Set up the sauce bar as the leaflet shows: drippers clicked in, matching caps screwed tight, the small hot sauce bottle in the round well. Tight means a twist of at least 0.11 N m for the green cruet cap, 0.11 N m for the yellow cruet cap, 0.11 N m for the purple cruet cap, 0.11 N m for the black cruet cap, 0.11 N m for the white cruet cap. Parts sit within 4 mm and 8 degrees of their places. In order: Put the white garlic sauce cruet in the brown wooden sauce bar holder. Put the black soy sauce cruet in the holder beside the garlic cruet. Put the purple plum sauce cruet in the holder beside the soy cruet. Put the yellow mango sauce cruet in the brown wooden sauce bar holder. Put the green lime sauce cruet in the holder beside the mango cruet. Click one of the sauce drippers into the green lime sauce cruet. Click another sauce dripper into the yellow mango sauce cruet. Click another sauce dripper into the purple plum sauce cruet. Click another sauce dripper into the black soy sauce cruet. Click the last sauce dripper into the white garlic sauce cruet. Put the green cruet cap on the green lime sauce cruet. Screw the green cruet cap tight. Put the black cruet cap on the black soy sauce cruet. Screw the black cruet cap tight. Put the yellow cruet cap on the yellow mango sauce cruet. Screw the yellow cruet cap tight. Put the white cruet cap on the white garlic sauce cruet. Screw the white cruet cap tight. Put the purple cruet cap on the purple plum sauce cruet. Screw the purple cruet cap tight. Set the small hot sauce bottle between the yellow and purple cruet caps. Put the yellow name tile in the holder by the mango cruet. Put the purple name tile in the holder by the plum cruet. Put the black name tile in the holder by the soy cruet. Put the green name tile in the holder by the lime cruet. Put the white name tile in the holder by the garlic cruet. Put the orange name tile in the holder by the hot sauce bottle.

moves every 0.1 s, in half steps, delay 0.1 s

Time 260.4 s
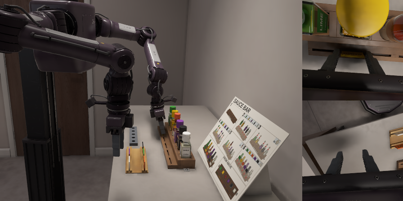C516 R478598439500600500510500599044e416506407 L519634570521598502508501400058e493518626

hold
hold
L498498504
hold
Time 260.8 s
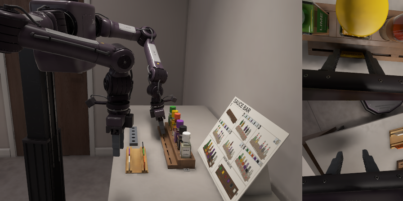C516 R478598439500600500510500599044e415506407 L519633570521598502508500400057e493517626

hold
hold
L496472498
L493444490
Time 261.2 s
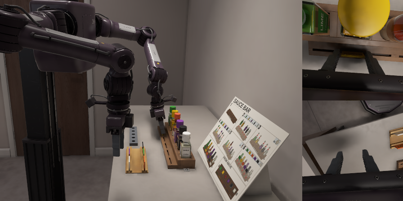C516 R478598439500600500510500599044e415506407 L518633570521598502508501400057e493517626

L480438467
L463448445
L454464427
L450480418e527506427
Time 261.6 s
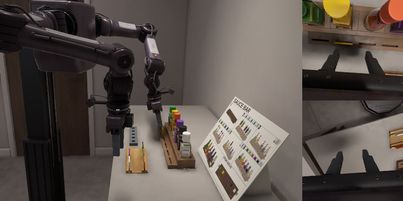C516 R478597439500600500510500599044e415506407 L512620559521598502508500400057e495513621

L447494415e525512418
L450498415e518520415
L450500418e512524413
L448500419e506522412
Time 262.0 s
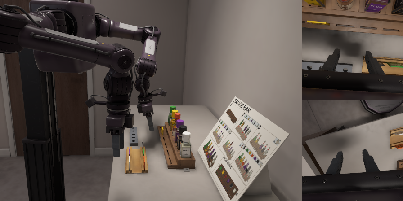C516 R478598439500600500511500599044e416506407 L502619542521598502508500400057e499516607

L448500419e500520412
L448502419e494520409
L450502418e489506403
L450500418498500501500e483496402
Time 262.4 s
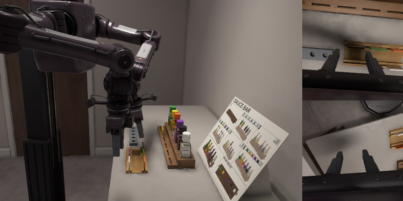C516 R478598439500600500510500599044e416506407 L490620521521598502508501400057e498520582

L452500424e476500410
L457504434
L471512459
L485518481
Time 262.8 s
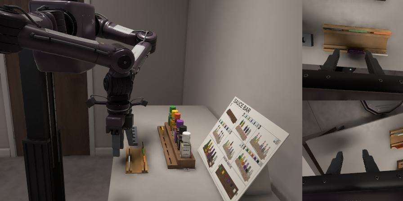C516 R478598438500600500511500599044e416506407 L482621507520598502508500400057e494521568

L495512494
hold
hold
hold
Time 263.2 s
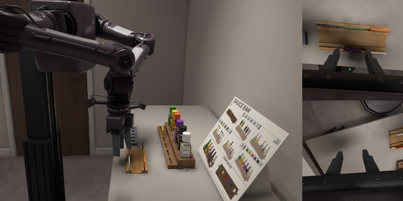C516 R478598439500600500510500599044e416506407 L481623505520598502508500400057e493523565

L497516502
L498532501
L498538501
L500536503
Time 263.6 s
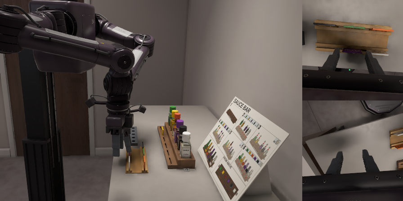C516 R478598439500600500511500599044e416506407 L481629505520598502508500400057e491526564

L498530504
L498522504e493522500
L500510503e494518502
L497502502
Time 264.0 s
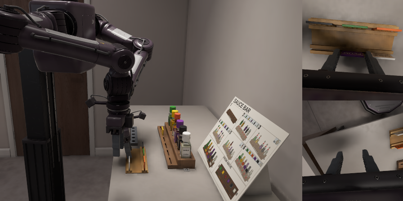C516 R478598439500600500510500599044e416506407 L481634505520598502508500400057e490529564

hold
L498500501499500498460
L500498503500500500460
L498498504500500500460
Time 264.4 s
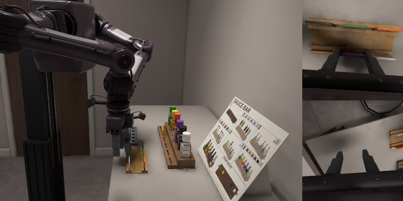C516 R478598439500600500510500599044e416506407 L481634505521598501508500400057e490530565

hold
hold
L498498501500500500460
L498498501500500500490
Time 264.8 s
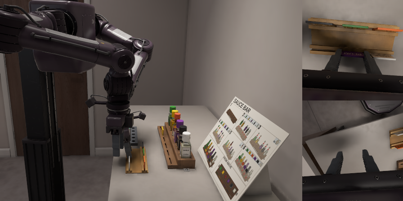C516 R478598439500600500510500599044e416506407 L481634505521598502508500400048e490530565

L498498501500500500490
L497500502500500500490
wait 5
L500466503
L505434506
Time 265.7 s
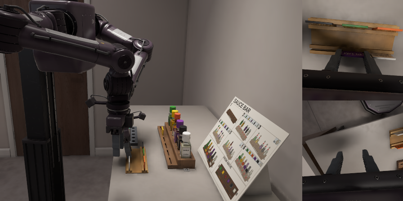C516 R478598439500600500510500599044e416506407 L481634505521598502508500400048e490530565

L524424522
L548432539e531438537
L569456553e532436551
L580484562e525458562
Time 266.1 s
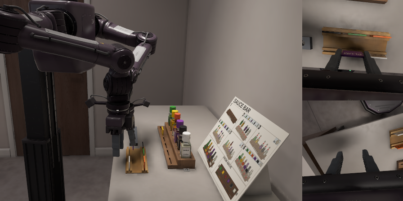C516 R478598439500600500511500599044e416506407 L489618511521598501508500400048e497517574

L583502565e518484569
L583512565e511500567
L580516562
L571516557
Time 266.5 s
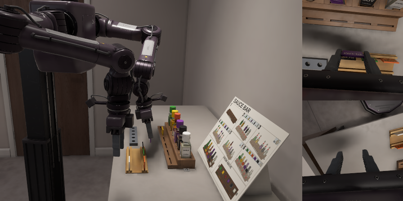C516 R478598439500600500510500599044e416506407 L508620525520598502508500400048e500515589

L558514546
L542514536
L527518522
L511522511
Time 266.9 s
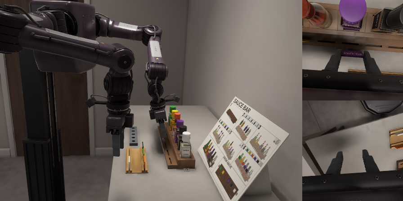C516 R478598439500600500510500599044e415506407 L520623534520598502508500400048e500515595

L502514506
hold
hold
L501510502500500497500
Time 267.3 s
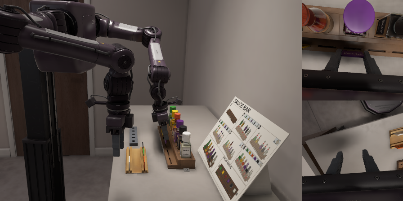C516 R478598439500600500511500599044e415506407 L521626534521598502508500400048e500517595

L504520502
L502522503
L500520503
L498520501
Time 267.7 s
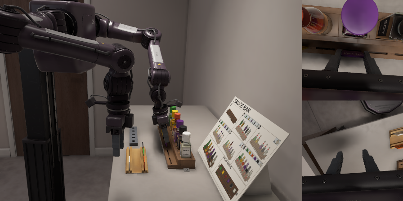C516 R478598439500600500510500599044e416506407 L522630534522598502508500400048e500519594

L497518502
L497510502
hold
hold
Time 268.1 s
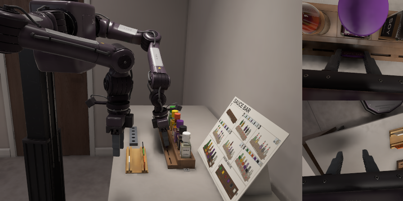C516 R478598439500600500510500599044e416506407 L521633534522598502508500400048e499521593

L498502501500500500510
L498502501500500500509
hold
hold
hold
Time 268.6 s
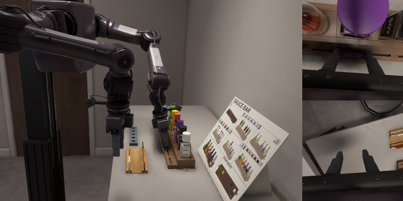C516 R478598439500600500510500599044e416506407 L521634534522598502508500400058e499521593

hold
hold
hold
L498466504
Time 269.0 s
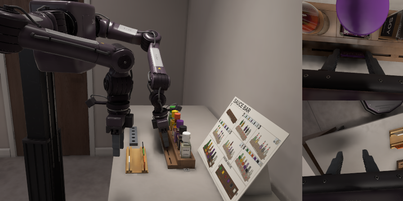C516 R478598439500600500510500599044e415506407 L521634534522598502508500400057e499521593

L494436502
L479420496
L456422486e506456498
L432454474
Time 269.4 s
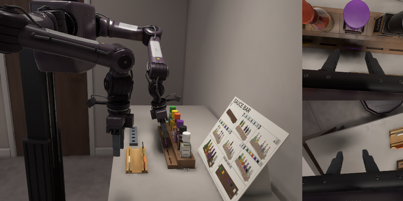C516 R478598439500600500510500599044e416506407 L518620533522598501508500400057e500515596

L413490466
L408512465500500503500
L418522469
L444528480
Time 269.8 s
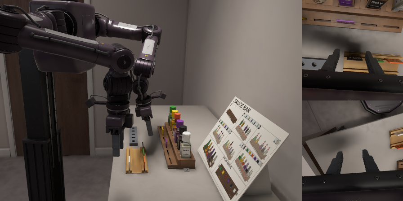C516 R478598439500600500511500599044e416506407 L499619525521598502508500400057e500516587

L468526492
L486514498
L496504501
hold
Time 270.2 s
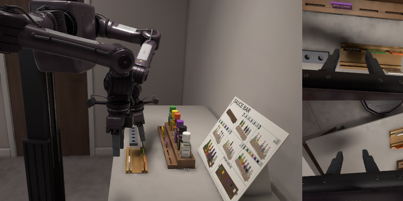C516 R478598439500600500510500599044e416506407 L495623523521598502508500400057e499519584

hold
L500516503
L500532503
L498538501
L498536501
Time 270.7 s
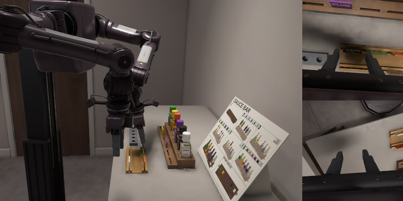C516 R478598439500600500510500599044e416506407 L495628523521598502508500400057e498523584

L497530502
L498522504
L500512503
hold
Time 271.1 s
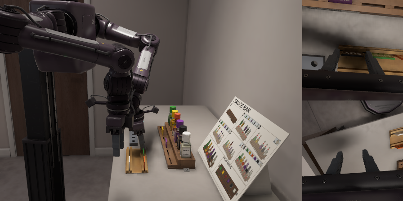C516 R478598439500600500510500599044e416506407 L495633523521598502508500400057e497525583

hold
L498498501500500500460
L498498501500500500460
L497498502500500500460
hold
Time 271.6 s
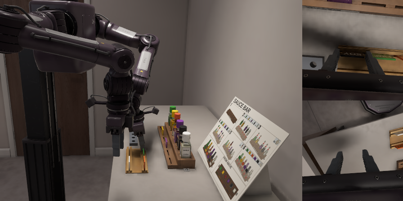C516 R478598439500600500510500599044e416506407 L495634523521598502508500400057e497526583

hold
L498498501500500500460
L498498501500500500490
L498498501500500500490
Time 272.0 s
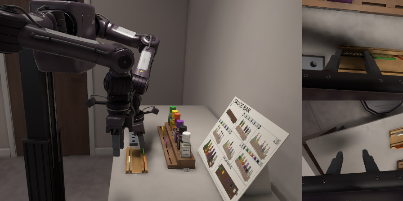C516 R478598439500600500510500599044e416506407 L495634523521598502508500400048e497526583

L500500503499500498490
hold
L498498504500500500500
hold
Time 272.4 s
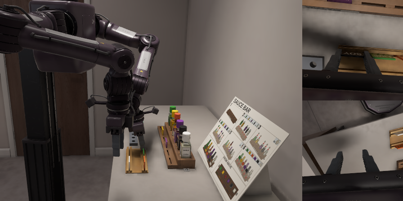C516 R478598439500600500510500599044e416506407 L495634523521598501508500400048e497526583

hold
hold
L498472501e505480496
L500444500
L515426496
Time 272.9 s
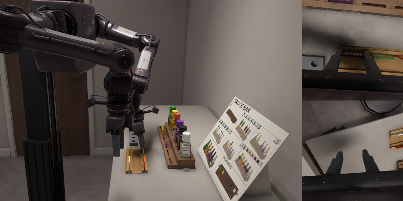C516 R478598439500600500510500599044e416506407 L495630523521598501508500400048e498522583

L534426494
L559454488
L578488483
L581508481
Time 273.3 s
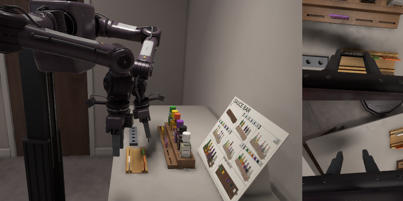C516 R478598439500600500510500599044e416506407 L505618521521598502508500400048e499516584

L572516482
L555520486
L540518492
L523520497
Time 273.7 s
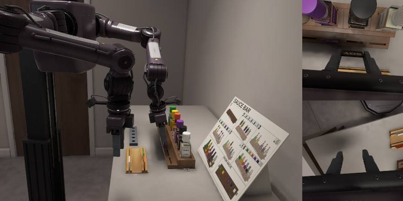C516 R478598439500600500510500599044e416506407 L519622517520598502508500400048e499517581

L508520501
L501512502
hold
hold
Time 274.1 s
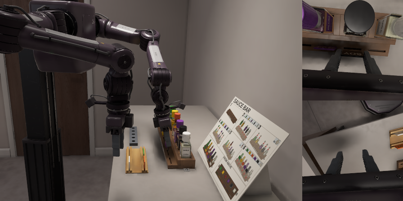C516 R478598439500600500511500599044e416506407 L522626516521598502508500400048e498520579

L501510502
L502522503
L500524503
L500522503
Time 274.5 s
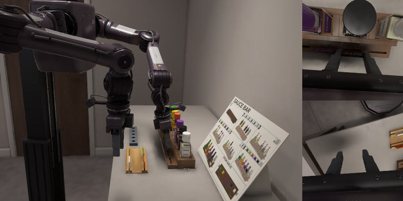C516 R478598439500600500510500599044e416506407 L523628517521598502508500400048e497521578

L500520503
L497518502
hold
hold
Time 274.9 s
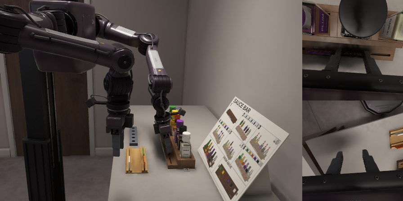C516 R478598439500600500510500599044e416506407 L523633516521598502508500400048e496524577

L500500503
hold
L500500503500500500510
L500500503500500500509
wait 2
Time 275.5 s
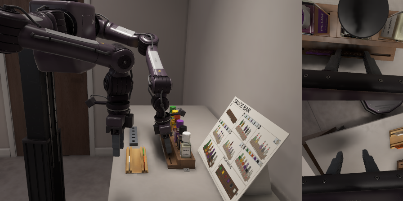C516 R478598439500600500510500599044e416506407 L523633516521598502508500400048e496524577

hold
L497500502
hold
hold
